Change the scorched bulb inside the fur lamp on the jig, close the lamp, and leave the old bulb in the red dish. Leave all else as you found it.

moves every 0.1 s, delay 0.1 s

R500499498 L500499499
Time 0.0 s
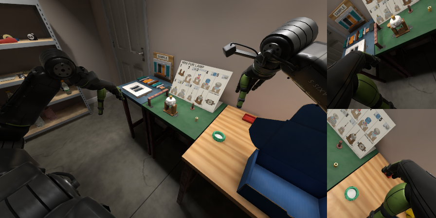C537 R575557346499600500546500589096t515488623i521606624m504606625r487607622l472604602e603546269 L446573353501600500454500411096t515512623i521394624m504394625r487393622l472396602e387570296

R501497498 L501496499
R501491499e499492501 L501491498e500492500
R501483499e499484501 L501483498e500485499
R500476498e500477500 L500476499e500479500
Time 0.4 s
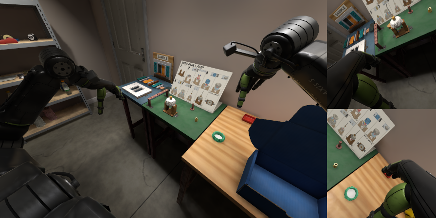C537 R575556346499600500546500589096t515488623i521606624m504606625r487607622l472604602e603547269 L446573353501600499454500411096t515512623i521394624m504394625r487393622l472396602e387571296

R500473498e499475500 L500472499e500475501
R501474498e498476501 L501474498e500476501
R500478498e499479501 L501478498e500479500
R500479499e499479501 L500478498e500480500
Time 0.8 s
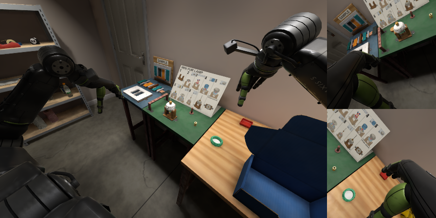C537 R575555346499600500546500589096t515488623i521606624m504606625r487607622l472604602e603546269 L446572353501600499454500411096t515512623i521394624m504394625r487393622l472396602e387570296

R501478499e499479501 L500478499e500480500
R501478498e499479501 L500478499e500480500
R500478498e499480500 L501478498e500480500
R500481498e500482500 L501480498e500482500
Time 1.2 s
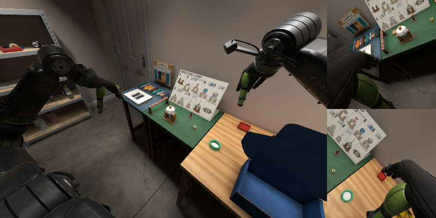C537 R575555346499600500546500589096t515488623i521606624m504606625r487607622l472604602e603546269 L446572353501600499454500411096t515512623i521394624m504394625r487393622l472396602e387570296

R501487498e501485500 L500486498e500487498
R501494499
hold
hold
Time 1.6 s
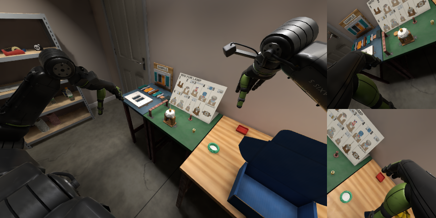C537 R575557346499600500546500589096t515488623i521606624m504606625r487607622l472604602e603546269 L446574353501600499454500411096t515512623i521394624m504394625r487393622l472396602e387570296

hold
hold
hold
R501498498 B502504499
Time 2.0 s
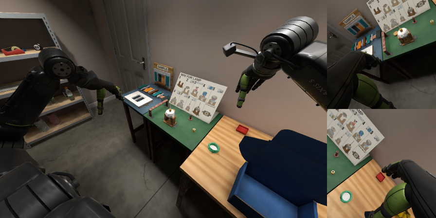C537 R575556346499600500546500589096t515488623i521606624m504606625r487607622l472604602e603546269 L446573353501600499454500411096t515512623i521394624m504394625r487393622l472396602e387570296

B507510497
B512517495
B517523494
B521530493
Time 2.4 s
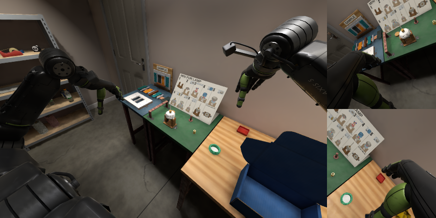C537 R574556346499600501546500589096t515488623i521606624m504606625r487607622l472604602e603546270 L446573353501600500454500411096t515512623i521394624m504394625r487393622l472396602e387570296

B525536491
B528541489
B531545488
B534549487
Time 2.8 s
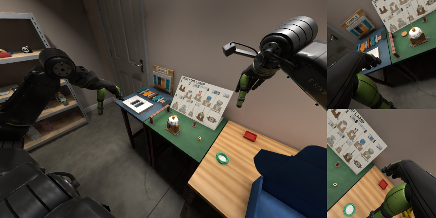C537 R574556346499600500546500589096t515488623i521606624m504606625r487607622l472604602e604546268 L446573353501600499454500411096t515512623i521394624m504394625r487393622l472396602e388570293

B537552486
B539555485
B540556485
B540557485
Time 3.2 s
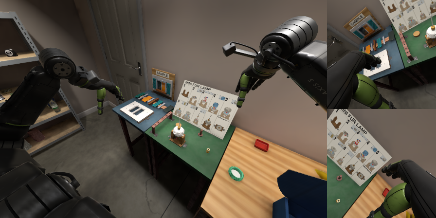C537 R574556346499600500546500589096t515488623i521606624m504606625r487607622l472604602e604546267 L446573353501600499454500411096t515512623i521394624m504394625r487393622l472396602e388570292

B540557485
B539556485
L501498498 B537553486
B535550486
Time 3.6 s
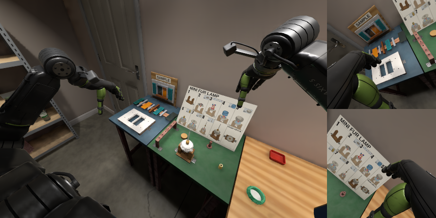C537 R575556345500600500546500589096t515488623i521606624m504606625r487607622l472604602e605546266 L446573353501600499454500411096t515512623i521394624m504394625r487393622l472396602e388570292

B533547487
B531544488
B527539490
B523533491
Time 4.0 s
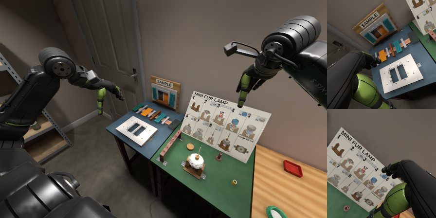C538 R575556345499600500546500589096t515488623i521606624m504606625r487607622l472604602e605546266 L446573353501600499454500411096t515512623i521394624m504394625r487393622l472396602e388570293

B519526493
B514520495
B509514497
B505507498
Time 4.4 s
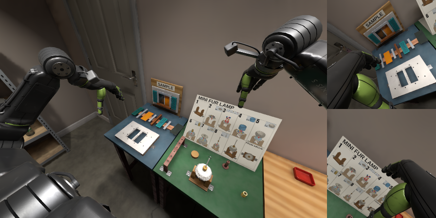C538 R575556345499600500546500589096t515488623i521606624m504606625r487607622l472604602e605546267 L446573352501600499454500411096t515512623i521394624m504394625r487393622l472396602e388570294

hold
hold
hold
hold
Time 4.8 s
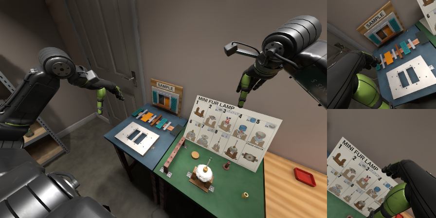C537 R575556345499600500546500589096t515488623i521606624m504606625r487607622l472604602e603546269 L446573353501600500454500411096t515512623i521394624m504394625r487393622l472396602e387570296

hold
hold
hold
hold
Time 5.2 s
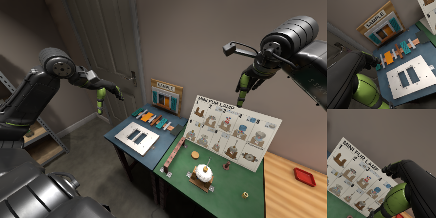C537 R574556346499600500546500589096t515488623i521606624m504606625r487607622l472604602e603546269 L446573353501600499454500411096t515512623i521394624m504394625r487393622l472396602e387570296

hold
Lm500502500
R500499499 L500499499i498500500m500519499r500511501l500502501
Li496500500m500544485r500542494l502524507
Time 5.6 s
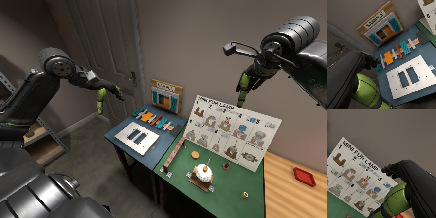C537 R575556346499600500546500589096t515488623i521606624m504606625r487607622l472604602e603546269 L446573353501600499454500411096t515512623i521394624m504395625r487393622l472396602e387570296

Li495500500m501556462r502564467l506554496
Lm502543456r503553448l507562468
Li498500500m502519467r502525453l504539454
Lm501504486l501512464
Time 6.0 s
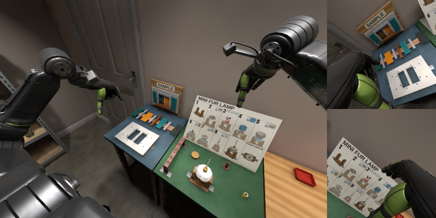C537 R575556346499600500546500589096t515488623i521606624m504606625r487607622l472604602e603546269 L446573353501600499454500411072t515512623i516396624m505455586r490460582l478458588e387570296

Lm501501493r500500492l501500485
Lm500500496r500500497l501500497
Rm500498500 Ll501500498
Ri498500500m500481499r500489501l500498501
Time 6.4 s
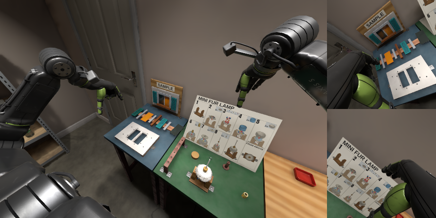C537 R575556346499600500546500589096t515488623i521606624m504606625r487607622l472604602e603546269 L446573353501600499454500411072t515512623i516395624m506456575r490460567l479461563e387570296

Ri496500500m500456485r500458494l502476507 Ll500500498
Ri495500500m502444462r502436467l506446496 Ll500500498
Rm502457456r503448447l507438468
Ri498500500m502481467r502475453l504461454
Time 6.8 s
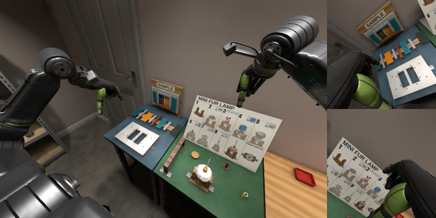C537 R575556346499600500546500589077t515488623i517605624m505554601r488552605l476565606e603546269 L446573353501600499454500411072t515512623i516395624m506456575r490460566l478461561e387570296

Rr501496475l501488464
Rm500499493l501500485
Rt500501500i499499500m500500496r500500497l501500494 Lt500499500i500501500
R501501496t500511501i499489501 Lt500488501i499511501
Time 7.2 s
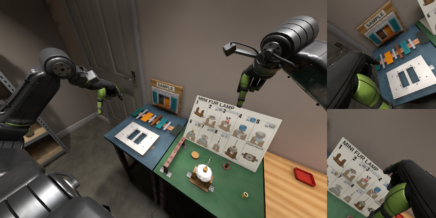C537 R575556346499600500546500589072t515488623i516605624m506544577r490540568l478539563e603546269 L446573353501600499454500411072t515512623i516395624m506456575r490460566l478461560e387570296

R502504492t500512501
R505510486t500515501i500485501l500500499e513505489 Lt500485501i500515501
R507516479500499500500t500513500i500487500e519505483 Lt500487500i500514500
R509522472t500513500i500487500e523510478 Lt500486500i500513500
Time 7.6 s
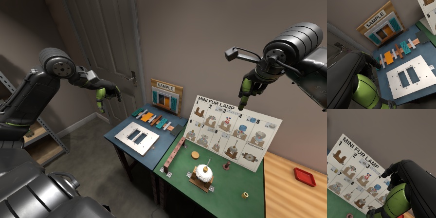C537 R576560342500600501546500589050t515502624i515591625m506544575r490540566l479539560e606547267 L446573353501600499454500411051t515498624i515409625m506456575r490460566l478461560e387570296

R511527466t500513500i500488500e524519476 Lt500487500i500512500
R512529464500499500500t500512500i500488500 Lt500488500i500513500
R511529464t500510500i500488500 Lt500490500i500512500
R511530464499499501500t500509500i500493500 Lt500491500i500505500
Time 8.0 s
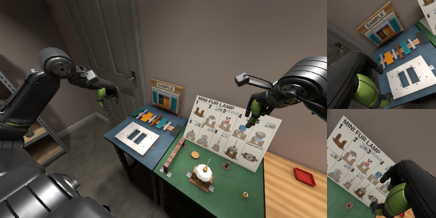C537 R580572328500600501544499590027t515517624i515575625m506544575r490540566l478539560e617554256 L446573353501600499454500411027t515482624i515426625m506456575r490460566l478461560e387570296

R511529463499498501500t500508500i500495500 Lt500498500i500504500
R512529463t500502499i500495499m500500499 Lt500498500
R512530463t501516496i502479495m500500497r500501498l500500498 Lt500497499i500506499m500500499r500500499l501500499
R511530463499499500500t500506499i501493499m500500499r500500499l500500499 Lt501483496i502518496m500500497r500500497l501500497
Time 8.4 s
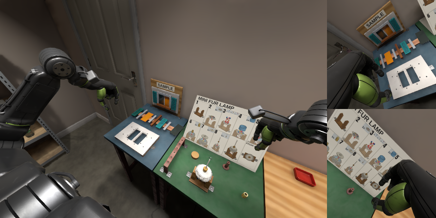C537 R585586312500600501543500590016t515525624i515568625m506544574r490540566l478539560e625562240 L446573353501600499454500411019t515477624i515431625m506456575r490460566l478461560e387570296

R511530464t502520494i503483494m500500498r500501498l501500498 Lt501493499i501506499m500500499r500500499l500500499
R512529464500499500500t499493502i498511503m500500502r500500501l501500501 Lt501485496i502513496m500500498r500499498l500500498
R512529464e507512450 Lt499508502i498489502m500500502r500500502l500500501
R512530463500499500500i498513504l500500501e503508449 Lt499509502
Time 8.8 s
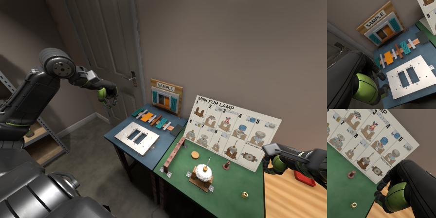C537 R590599297500600501542499591001t516535622i516558623m506544573r490540565l479539559e630568222 L446573353501600499454500411000t516464622i517444622m506456572r490460564l478461558e387570296

R511530464 Li498488503r500500502
R510527467500499500500
R509523471500499501500
R507517478
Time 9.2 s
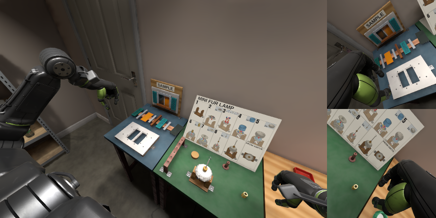C537 R595612282500600501540499592014t515526624i515567626m506544574r490540566l479539559e631569200 L446573353501600499454500411016t515475624i515432625m506456575r490460566l479461559e386570296

R504511486
R502505493
hold
R500500499
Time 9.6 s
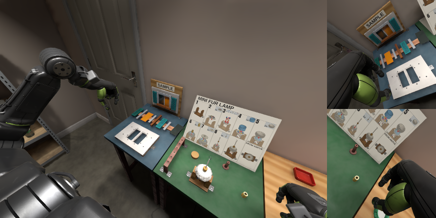C537 R596616277500600501540500592015t515526624i515567626m506544574r490540566l479539559e629566190 L446573353501600499454500411017t515475624i515432625m506456575r490460566l479461559e387570297

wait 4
R501499499 L500498498
hold
hold
hold
